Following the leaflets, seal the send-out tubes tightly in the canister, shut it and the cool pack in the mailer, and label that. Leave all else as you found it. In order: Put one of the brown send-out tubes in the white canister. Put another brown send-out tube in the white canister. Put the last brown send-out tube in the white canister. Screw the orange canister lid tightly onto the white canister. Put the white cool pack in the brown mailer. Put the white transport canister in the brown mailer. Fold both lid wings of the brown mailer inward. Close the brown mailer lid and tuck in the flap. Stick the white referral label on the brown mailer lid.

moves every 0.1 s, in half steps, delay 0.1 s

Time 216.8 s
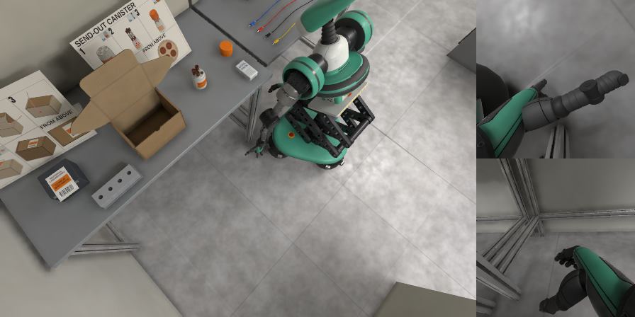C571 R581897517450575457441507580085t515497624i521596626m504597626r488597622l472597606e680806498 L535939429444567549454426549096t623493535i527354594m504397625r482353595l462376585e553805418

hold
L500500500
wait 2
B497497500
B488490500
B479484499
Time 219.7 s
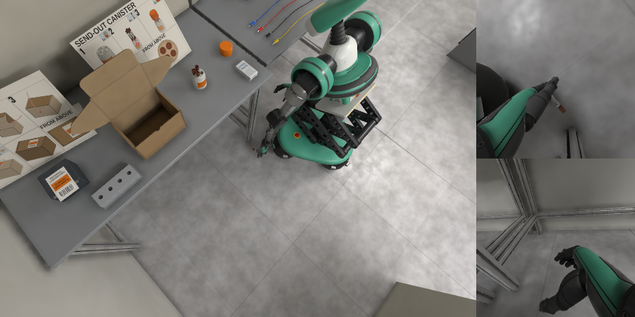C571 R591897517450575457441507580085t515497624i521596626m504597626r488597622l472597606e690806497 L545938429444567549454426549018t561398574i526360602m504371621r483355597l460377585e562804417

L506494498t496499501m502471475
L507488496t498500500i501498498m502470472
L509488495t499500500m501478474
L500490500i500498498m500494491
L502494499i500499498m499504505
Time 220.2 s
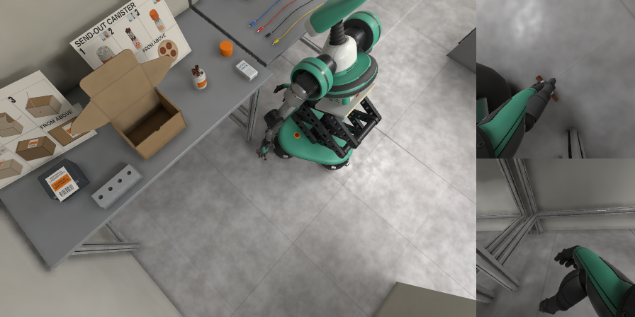C571 R591897516450575457441507580085t515497624i521596626m504597626r488597622l472597606e690806496 L546937428444567549454426549033t555396574i527358599m506339592r483355597l460377586e559803415

L501498498m499507510
Lm499506508
Li500499499
Li500499499
hold
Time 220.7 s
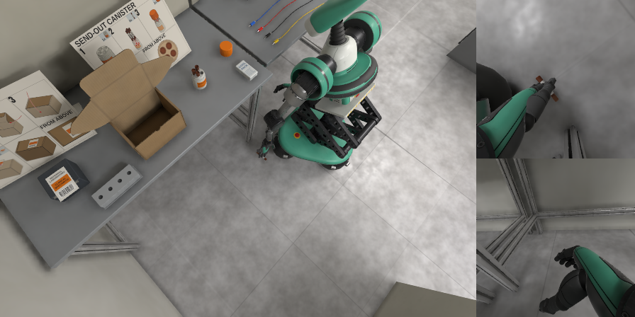C571 R591897517450575457441507580085t515497624i521596626m504597626r488597622l472597606e690806496 L546936428444567549454426549029t555396574i526359601m504346601r483355597l460377586e559803414

Li500498497
L505500495i500498497
L512502484501500498500
L519502472503502497500
L526504464503502497500
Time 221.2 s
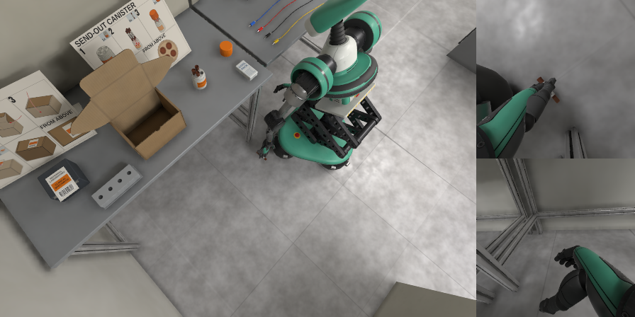C571 R591897517450575457441507580085t515497624i521596626m504597626r488597622l472597606e690806497 L548937425445567550454426549028t555396574i526359601m504346602r483355597l460377586e560803412

L526504466503502497500
L525504468503500495500
L517506479503500497500
L511512487
L505518497
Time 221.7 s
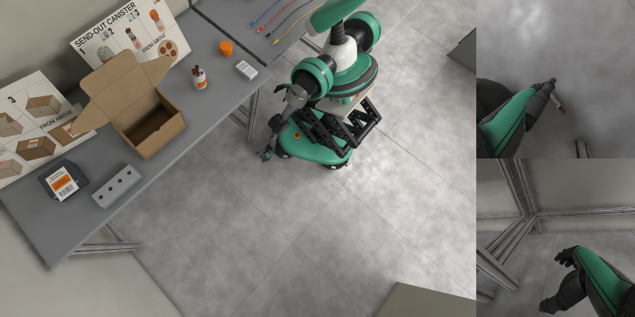C571 R591897517450575457441507580085t515497624i521596626m504597626r488597622l472597606e690806497 L553938419447567552452426547028t555396574i526359601m504346602r483355597l460377586e566804409

L501520498
L499514504
L497508505
L492502508
L491500513501500502500e507502502
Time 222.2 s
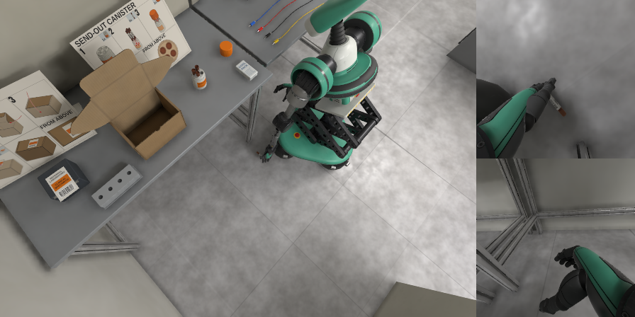C571 R591897517450575457441507580085t515497624i521596626m504597626r488597622l472597606e690806497 L553941420447567552452426547028t555396574i526359601m504346602r483355597l460377586e572807414

L488498518501500504500e504500499
L489498520e502500499
L485498523501500504500e497500503
L483498523501500504500
L484498525501500504500
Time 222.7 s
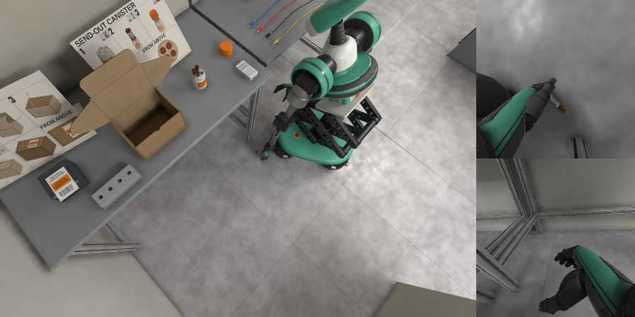C571 R591897517450575457441507580085t515497624i521596626m504597626r488597622l472597606e690806497 L549941425445565552455424547029t555396574i526359601m504346601r483355597l460377586e572807415

L484496527501500504500
L486496526502500506500m500502502
L486496525
L485498523501500504500
L487498520501500504500
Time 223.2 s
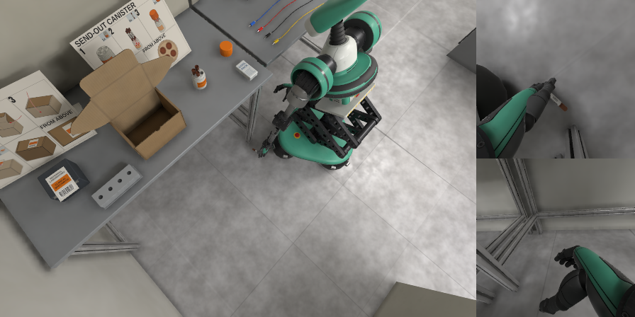C571 R591897517450575457441507580085t515497624i521596626m504597626r488597622l472597606e690806496 L545940431443563553457422546028t555396574i526359601m505347602r483355597l460377586e571808417

L492498515
L492498510
L496498507m499501502
L497496505
L499496504503500503500m499503504
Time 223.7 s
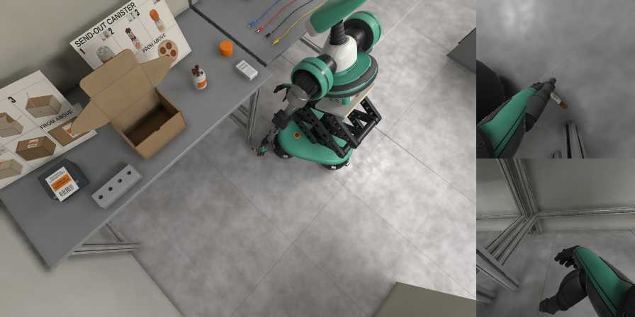C571 R591897517450575457441507580085t515497624i521596626m504597626r488597622l472597606e690806496 L544940433443563552457422547030t555396574i526359601m505344599r483355597l460377586e571808418

hold
Lm500501500
Lm499501501
L502498499500502500500
L508498498498510501500
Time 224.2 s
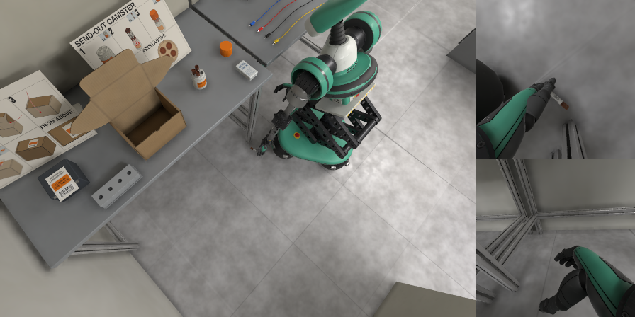C571 R591897517450575457441507580085t515497624i521596626m504597626r488597622l472597606e690806497 L544940433443562553458422546028t555396574i526359601m504347602r483355597l460377586e571808418

L510496497496518501500
L512498499496526501500
L509498502496530501500m501500500
L509500504498534499500
L507500504498534499500
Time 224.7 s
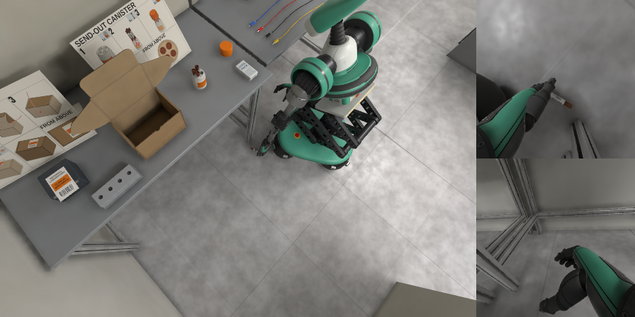C571 R591897517450575457441507580085t515497624i521596626m504597626r488597622l472597606e690806496 L547940433453564561468423556028t555396574i526359601m504347602r483355597l460377586e570807416

L507502502496534499500
L508502506496534501500
L505502511498534501500
L504502514498534501500
L504502515500532500500
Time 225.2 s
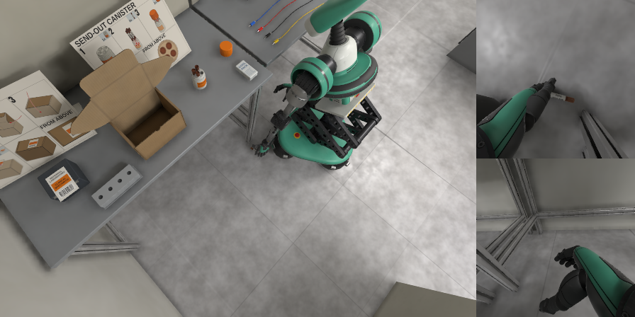C571 R591897517450575457441507580085t515497624i521596626m504597626r488597622l472597606e690806496 L549941436475566571488425565028t555396574i526359600m505347602r483355597l460377586e569807418

L504500515500530500500
L504500514500524500500
L503500510498518501500
L505500509
L506500509502502499500
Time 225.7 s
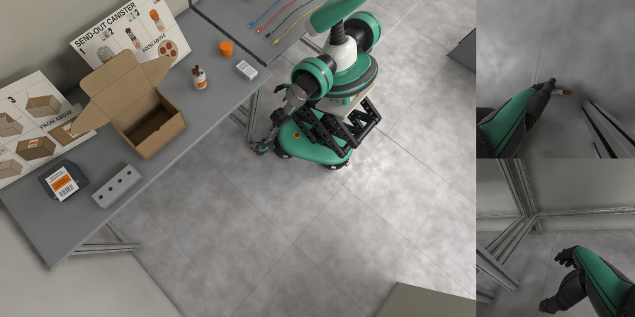C571 R591897517450575457441507580085t515497624i521596626m504597626r488597622l472597606e690806496 L551941439489566574501426567028t555396574i526359600m505347602r483355597l460377586e569807421

L506500509
L507500511501500498500
L507498511501500498500
L507498511
L507498511502500499500
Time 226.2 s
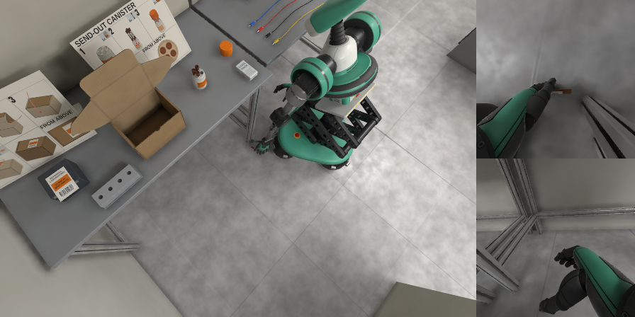C571 R591897517450575457441507580085t515497624i521596626m504597626r488597622l472597606e690806496 L552941442489565575500425566028t555396574i526359600m505347602r483355597l460377586e569807421

L509498510
L506498509
L506500507
L504500507502500499500
L503498505
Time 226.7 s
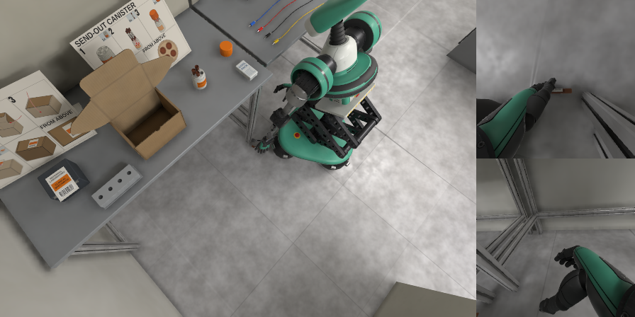C571 R591897517450575457441507580085t515497624i521596626m504597626r488597622l472597606e690806496 L554941444490565576499424565028t555396574i526359600m505347602r483355597l460377586e569808420

hold
hold
hold
L500500500
hold
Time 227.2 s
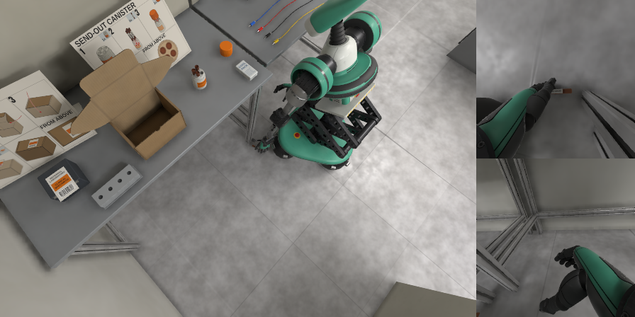C571 R591897517450575457441507580085t515497624i521596626m504597626r488597622l472597606e690806496 L554940444490564576499424565028t555396574i526359600m505347602r483355597l460377586e569807420

hold
L501500502
L503498505501500498500
L504498507
L504498507502500499500
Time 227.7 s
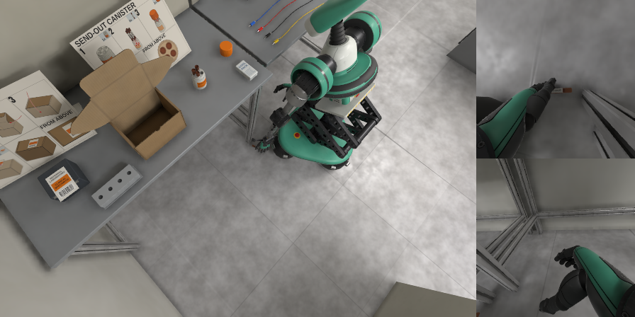C571 R591897517450575457441507580085t515497624i521596626m504597626r488597622l472597606e690806496 L554940445490564576499423564028t555396574i526359600m505347602r483355597l460377586e568807420

L504498507502500499500
L504498507503500497500
L502498506
L502498508
L502498506502500499500
